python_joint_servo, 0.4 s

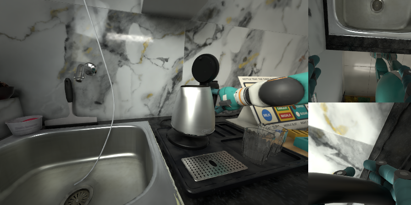R joints 45 83 -53 112 -6 -34 -106, 601 -362 147, 95 8 -29, -23 -40 -89, 18, tips 0 -16 144, 12 14 145, -12 24 147. L joints 14 134 20 112 -41 91 -56, 303 318 358, 0 0 -100, 0 -100 0, 126, tips 0 75 145, 12 -74 147, -12 -74 147. Torso joints 476. Base. Head -13 12. Camera 199 -21 243, 95 -22 -21, -22 -97 0
right.servo_j([0.782, 1.453, -0.922, 1.957, -0.108, -0.600, -1.852])
right.gripper.move(0.018)
right.move_thumb(0.000, -0.016, 0.144)
right.move_index(0.012, 0.014, 0.145)
right.move_middle(-0.012, 0.024, 0.147)
left.servo_j([0.249, 2.338, 0.351, 1.963, -0.717, 1.595, -0.980])
left.gripper.move(0.126)
left.move_thumb(0.000, 0.075, 0.145)
left.move_index(0.012, -0.074, 0.147)
left.move_middle(-0.012, -0.074, 0.147)
torso.move(0.476)
base.move(0.000, 0.000, 0.000)
head.move(-0.226, 0.211)

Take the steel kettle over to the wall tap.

right.servo_j([0.830, 1.410, -0.949, 2.002, -0.057, -0.682, -1.892])
right.move_thumb(0.000, -0.019, 0.144)
right.move_index(0.012, 0.017, 0.146)
right.move_middle(-0.012, 0.018, 0.146)
left.servo_j([0.249, 2.337, 0.350, 1.964, -0.718, 1.594, -0.979])
base.move(0.000, -0.029, 0.000)
